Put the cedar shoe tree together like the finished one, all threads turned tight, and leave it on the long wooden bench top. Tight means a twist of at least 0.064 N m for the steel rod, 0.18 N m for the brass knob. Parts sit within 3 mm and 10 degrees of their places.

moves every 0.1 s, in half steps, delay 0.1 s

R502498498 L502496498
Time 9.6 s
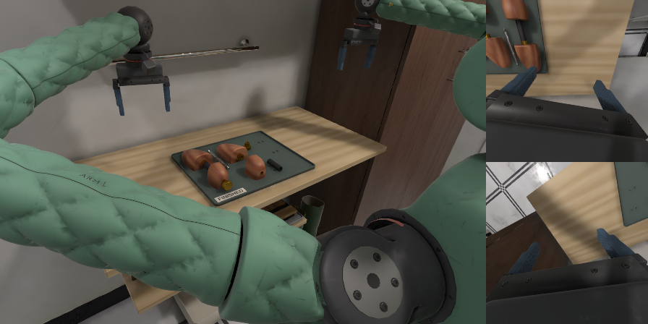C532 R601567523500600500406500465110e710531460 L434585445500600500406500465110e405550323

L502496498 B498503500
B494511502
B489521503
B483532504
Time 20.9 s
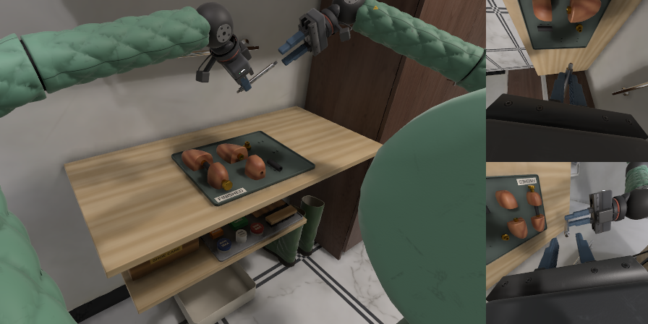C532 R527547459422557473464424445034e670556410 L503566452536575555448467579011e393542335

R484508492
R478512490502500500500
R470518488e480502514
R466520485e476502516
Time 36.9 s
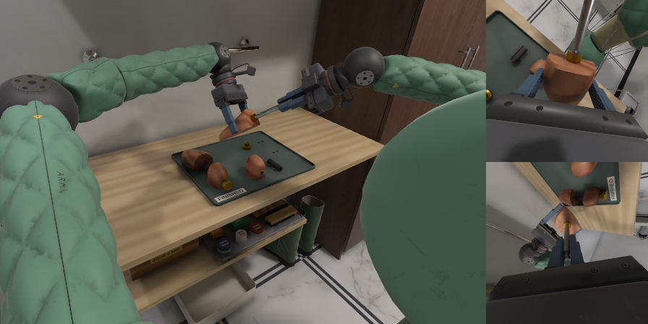C532 R526573438424556531510559420011e690561397 L503596445539580455450477417083e418551360

hold
hold
hold
R498498498502498500500
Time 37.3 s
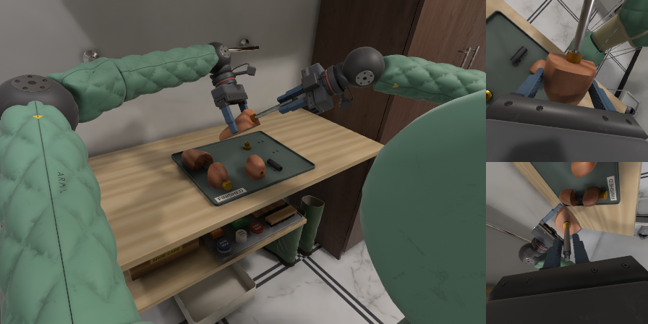C532 R526573438424556531510558419022e689561397 L503596445539580454450477417083e418551360

R498498498526482490500
R500496496558458477500
R500496496580442467500
R498496496585438465500
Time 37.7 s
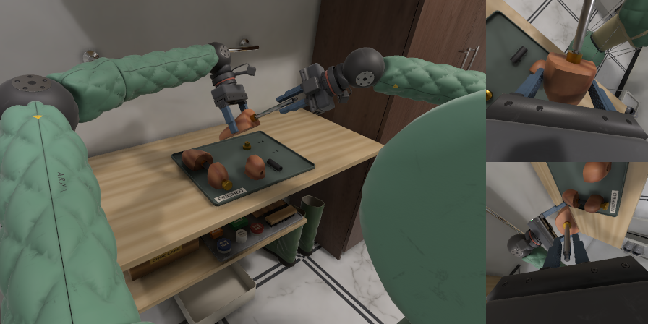C532 R526573438423556531531575441022e690562397 L503596445539580454450477417083e418551360

R498498496587436463500e496498504
R498498496587436463500
R498496498589436463500
R498496498587436465500
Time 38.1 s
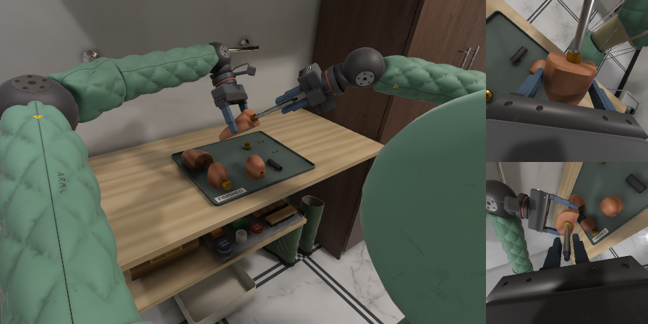C532 R525574438423556531562577514022e690561397 L503596445539580454450477417083e418551360

R500496498585436465500e498504504
R500498496587438465500
R500498496587438465500
R498496496585438465500e496498504
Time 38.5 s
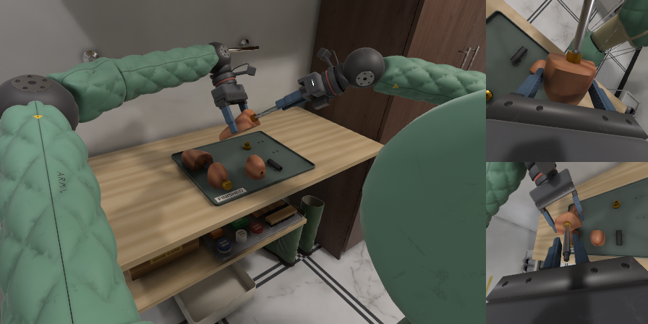C532 R526574438423556531555533577022e690562397 L503596445539580454450477417083e418551360

R498496498587436463500
R498496496589436463500
R500498496587436465500
R500496498587436465500
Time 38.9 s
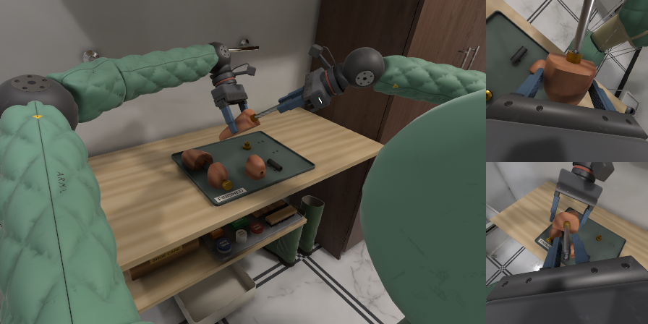C532 R525574438423556531513467594022e690562397 L503596445539580455450477417083e418551360

R498496498585438465500e498500504
R498498496587436463500
R498496496587436463500
R498496496587436465500
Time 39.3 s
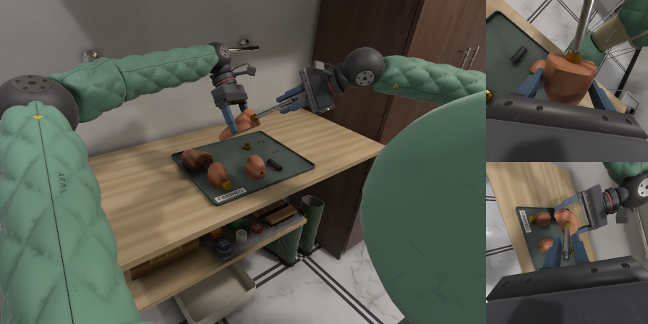C532 R526574438423556530464423553022e690562397 L503596445539580454450477417083e418551360

R498496498589436465500e496500504
R500498498587436465500
R500496496589436463500
R498496496587438465500
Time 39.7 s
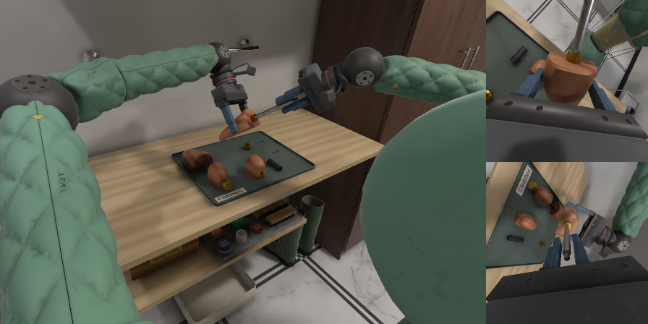C532 R526574438423556530437425479022e690562397 L503596445539580454450477417083e418551360

R498496496587438465500e496500504
R498498498587436463500
R500498498587436463500
R498496496570448471478
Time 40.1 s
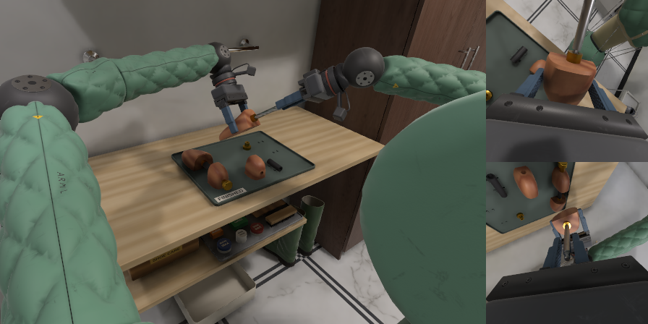C532 R526574438423556531448474418022e690562397 L503596445539580454450477417083e418551360

R498496496538472485500
hold
hold
R500498498484512506500
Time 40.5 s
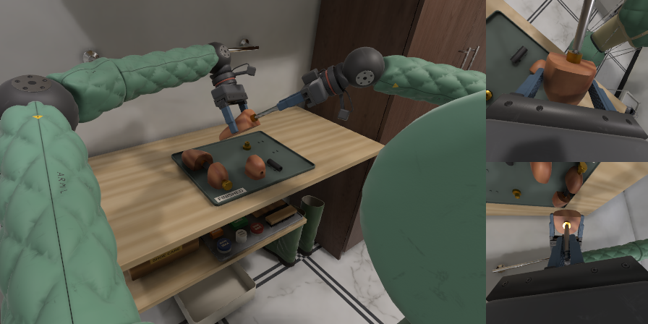C532 R526573438423556531463500407011e689562397 L503596446539580454450477417083e418551360

R500498498454534519500e494500504
R498498498426554531500
R498496496415562535500
R498496496413564535500e494500506
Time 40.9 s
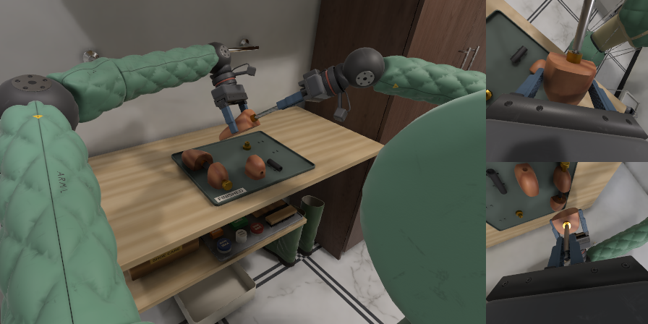C532 R526574438423556531443462427011e690562397 L503596446539580454450477417083e418551360

R498498496413564535500
R498498496413562535500
R498498496411564535500e494502506
R498498498413562535500
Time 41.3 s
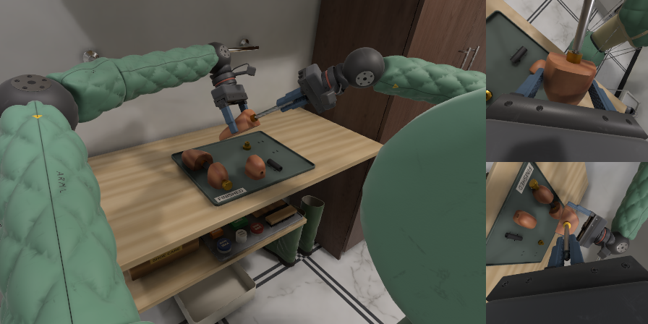C532 R526574438423556531440421494011e690562397 L503596445539580454450477417083e418551360

R498496496413562535500
R498496496411564537500
R498496496411564537500e496500504
R498498496411564537500
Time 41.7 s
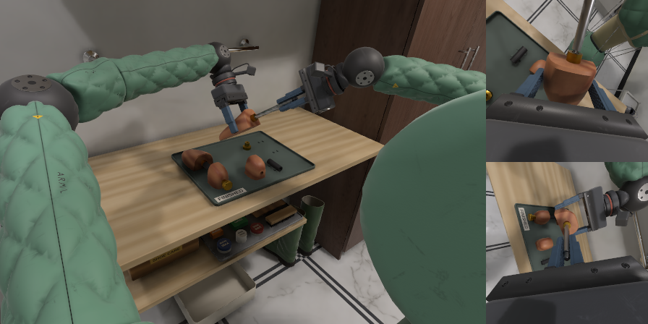C532 R526574438423556531473428564011e689562397 L503596445539580454450477417083e418551360

R498496496413562535500
R498498496413564535500
R498498498413562535500e496500504
R498498498413562535500
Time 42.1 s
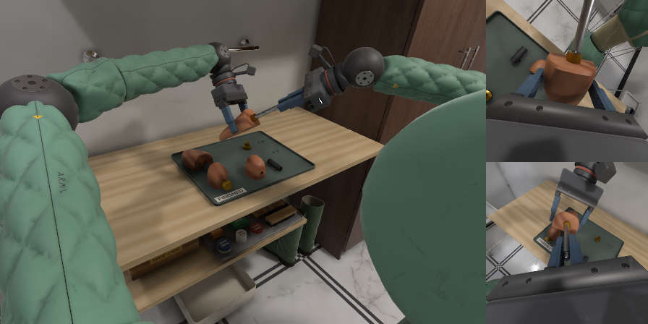C532 R525574438423556531523479595011e689562397 L503596445539580454450477417083e418551360

R498496496411564537500
R498496496413564535500
R498496496415562535500e494502506
R498498498413564535500
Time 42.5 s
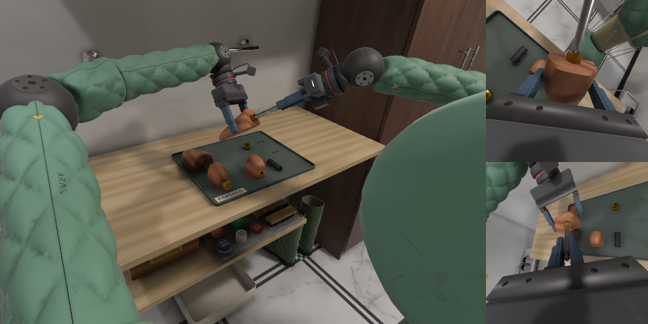C532 R525574438423556531559544568011e690562397 L503596445539580454450477417083e418551360

R498498498413564535500
R498498498411564537500e496502504
R498496498413564535500
R498496496413564535500
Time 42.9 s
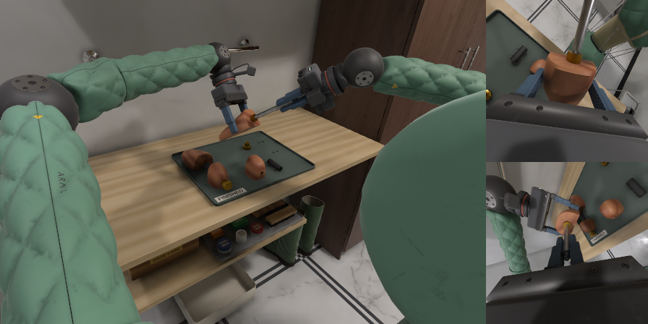C532 R525574438423556530559581499011e689562397 L503596446539580455450477416083e418551360

R498496496413564535500
R498498496411564537500e496500504
R498498498420558533500
R498498496450536521500
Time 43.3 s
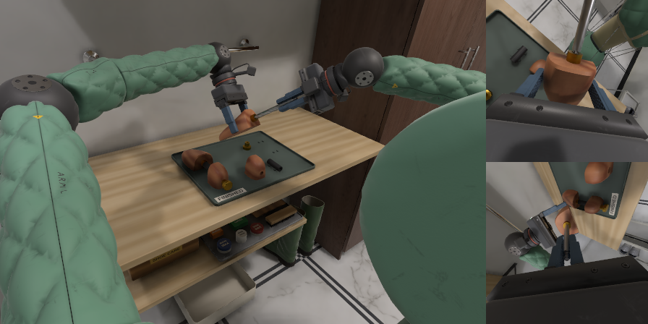C532 R525574438423556531522568430011e689562397 L503596446539580455450477416083e418551360

hold
hold
R498496498500500500511
hold
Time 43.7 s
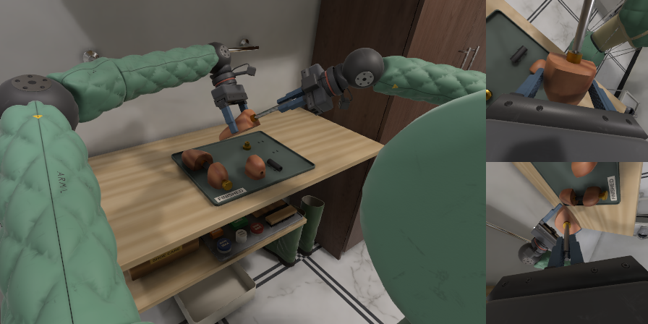C532 R525574438423556531511559420011e690562397 L503596446539580455450477416083e418551360

hold
hold
hold
R500496496520484490500
R500496496554460477500
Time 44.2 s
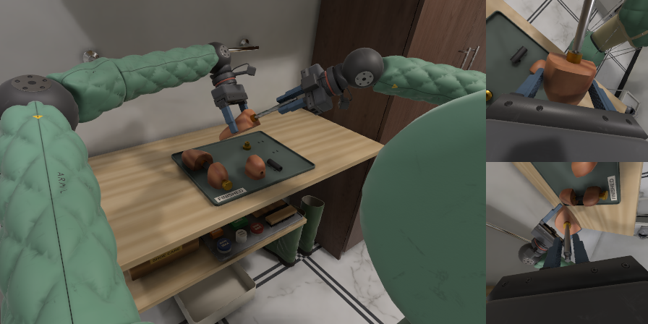C532 R525574438423556531511559420022e689562397 L503596445539580454450477417083e418551360

R498496496578442467500
R498498496587436465500e496500504
R498498498587436465500
R500496498587438465500
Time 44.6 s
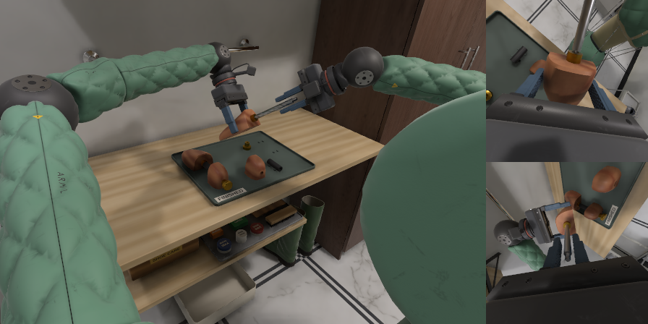C532 R525574438423556530546582465022e689562397 L503596446539580454450477417083e418551360

R500496496587436465500
R498496496587436465500
R498498496587438465500e496500504
R498498496589436463500
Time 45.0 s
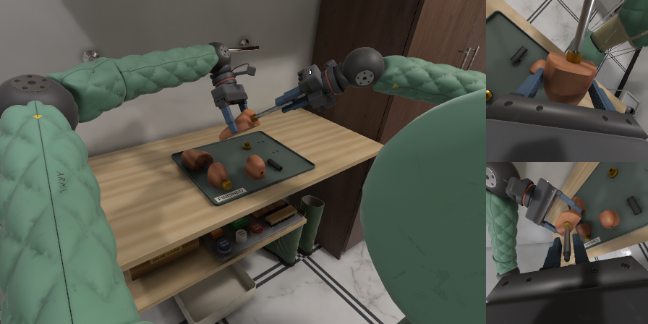C532 R525574438423556530564567539022e689562397 L503596445539580455450477417083e418551360

R498496496589436463500
R498496498587436465500
R500498498587436465500e498500502
R500498498587436465500
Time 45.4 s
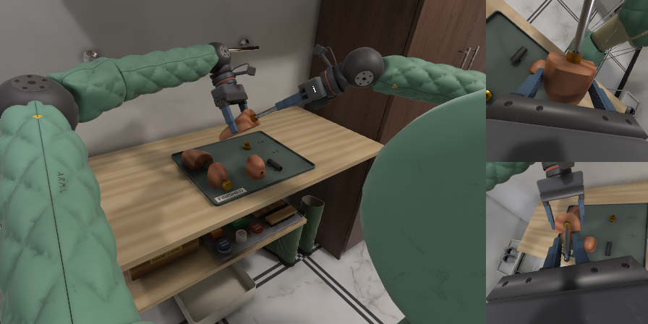C532 R525574438423556531543510590022e689562397 L503596445539580455450477417083e418551360

R498496496589436463500
R498496496587438465500
R498496496587436463500
R500496498587436463500e496500504
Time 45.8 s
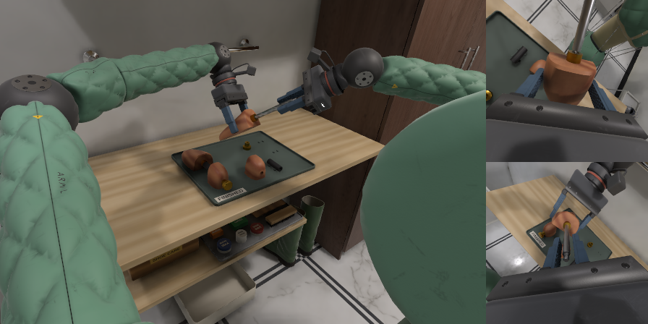C532 R525574438423556531496448585022e689562397 L503596445539580455450477417083e418551360

R498496498587436465500
R498496496587436465500
R500496496589436463500e498502504
R500498496587436463500
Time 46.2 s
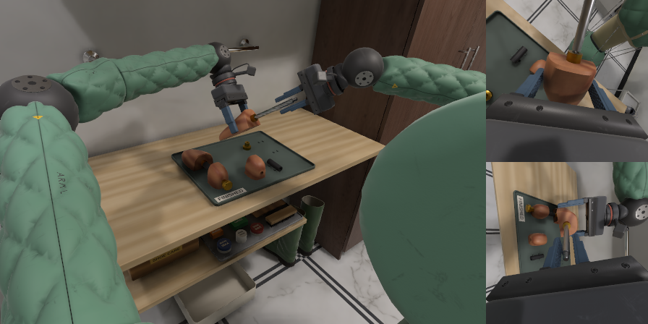C532 R525574438423556531451418528022e689562397 L503596445539580455450477417083e418551360

R498496496587436465500
R498496498587436465500
R498496498585438465500e498500504
R498498496585438465500
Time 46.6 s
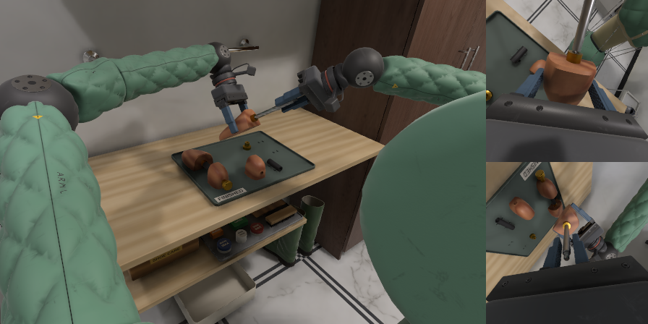C532 R525574438423556530437438453022e689562397 L503596445539580455450477417083e418551360

R498498496587436465500
R500496496574446469478
R500496498542470483500
hold
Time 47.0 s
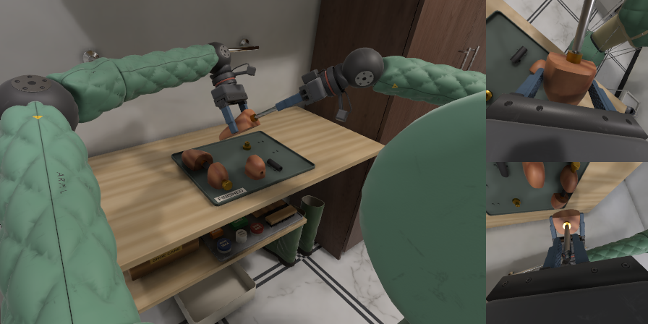C532 R525574438423556530459493409022e689562397 L503596445539580455450477417083e418551360

hold
hold
hold
R498498496488510504500e496496504
R498498496456532517500
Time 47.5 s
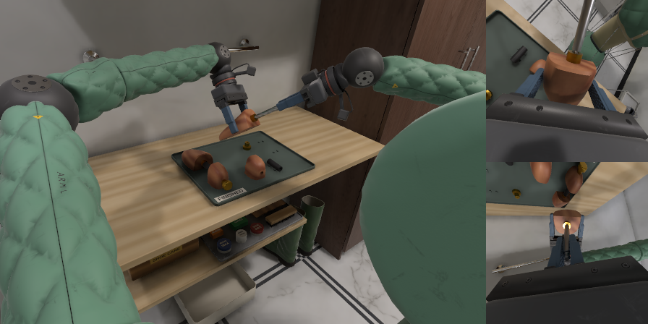C532 R525574438423556530463500407012e689562397 L503596446539580454450477416083e418551360

R498498496428552529500
R498498498415562535500
R498498498413562535500e496498504
R498498498411564535500
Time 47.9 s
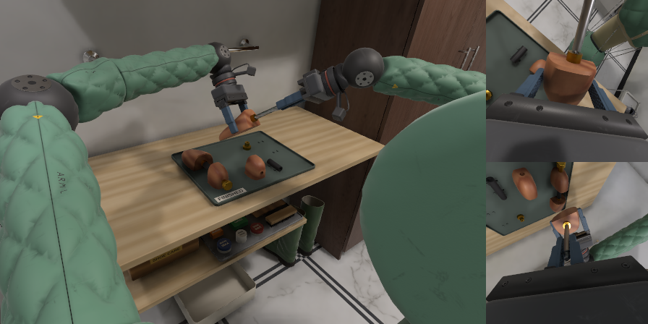C532 R525574438423556531441456432011e689562397 L503596445539580455450477417083e418551360

R498496496411564535500
R498496496413564535500
R498498496413562535500
R498498496415562535500e496500504
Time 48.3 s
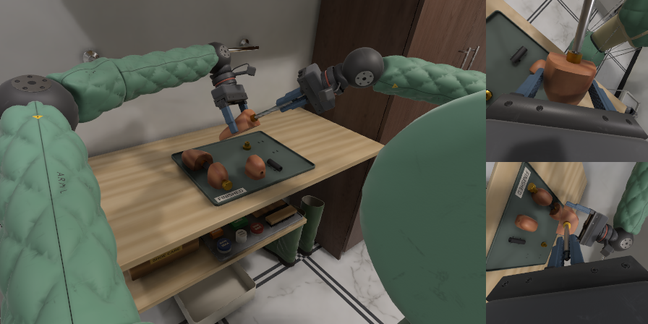C532 R525574438423556531442419502011e689562397 L503596445539580454450477417083e418551360

R498498496413562535500
R498496496413562535500
R498496496411564537500
R498498496411564537500e496500504
